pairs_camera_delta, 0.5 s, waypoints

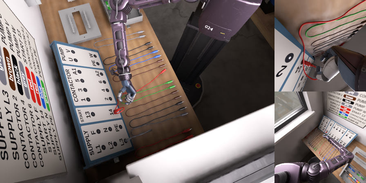R -68 59 895, -36 90 -26, 73 44 53, 10, tips 14 24 91, 14 56 92, 5 37 63, -8 34 56, -18 33 50. Base. Camera 958, 4 -34 -94

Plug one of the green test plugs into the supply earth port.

position x=+51 y=-78 z=-16 rotation rx=-0.1 ry=-0.2 rz=+0.2 grip=+1 thumb thumb_x=+0 thumb_y=-1 thumb_z=+0 index index_x=+0 index_y=+1 index_z=+0 middle middle_x=+0 middle_y=+0 middle_z=+0 ring ring_x=+0 ring_y=+0 ring_z=+0 little little_x=+0 little_y=+0 little_z=+0 | base forward=+0 left=+0 turn_left=-0.1
